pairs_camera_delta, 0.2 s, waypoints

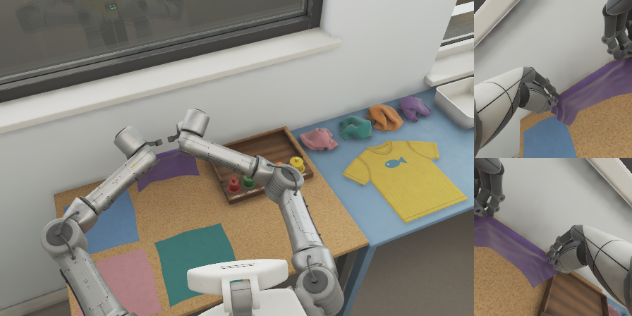R -183 -39 1589, 2 68 73, -38 -67 64, 0, tips 20 59 129, 25 69 135, 6 59 134, -11 62 132. L -347 12 1547, 2 68 73, 38 67 -64, 0, tips 20 -59 130, 25 -71 136, 6 -56 132, -11 -61 131. Base. Camera 1338, -2 -68 -73

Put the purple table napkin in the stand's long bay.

R: position x=+0 y=+0 z=+0 rotation rx=+0.1 ry=+0.0 rz=+0.0 thumb thumb_x=+0 thumb_y=+11 thumb_z=-6 index index_x=-2 index_y=-14 index_z=-5 middle middle_x=+0 middle_y=-5 middle_z=-2 ring ring_x=+0 ring_y=+0 ring_z=+0 | L: position x=+0 y=+0 z=+0 rotation rx=+0.1 ry=+0.0 rz=+0.0 thumb thumb_x=+1 thumb_y=-15 thumb_z=-8 index index_x=-2 index_y=+17 index_z=-6 middle middle_x=+0 middle_y=+0 middle_z=+0 ring ring_x=+0 ring_y=+0 ring_z=+0 | base forward=+0 left=+0 turn_left=+0.0
